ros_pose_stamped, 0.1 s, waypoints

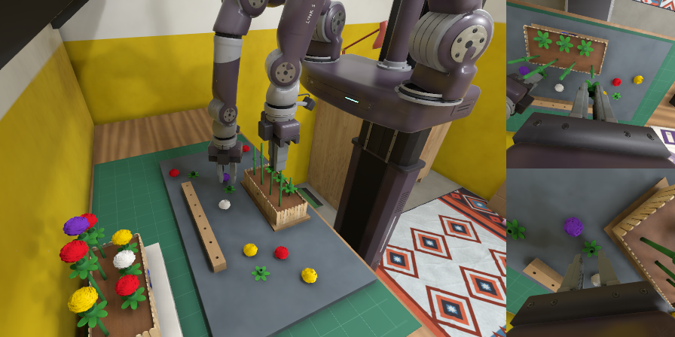R 424 -109 70, 0 1 -100, -85 52 0, 28. L 357 72 213, -1 0 -100, 1 100 0, 14. Base. Camera 643 526 564, -36 -74 -57, -90 44 0
right_pose: {position: {x: 0.4244, y: -0.1095, z: 0.0697}, orientation: {x: -0.488, y: 0.873, z: 0.003, w: 0.001}}
right_gripper: {position: 0.0283}
left_pose: {position: {x: 0.3568, y: 0.0718, z: 0.2130}, orientation: {x: -0.006, y: -1.000, z: -0.001, w: 0.004}}
left_gripper: {position: 0.0143}
base: {forward: 0.0000, left: 0.0000, turn_left: 0.000}

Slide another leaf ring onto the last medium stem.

right_pose: {position: {x: 0.4245, y: -0.1090, z: 0.0677}, orientation: {x: -0.484, y: 0.875, z: 0.001, w: 0.004}}
left_pose: {position: {x: 0.3563, y: 0.0721, z: 0.2123}, orientation: {x: -0.002, y: -1.000, z: -0.004, w: 0.004}}
left_gripper: {position: 0.0003}
base: {forward: 0.0003, left: -0.0005, turn_left: 0.001}
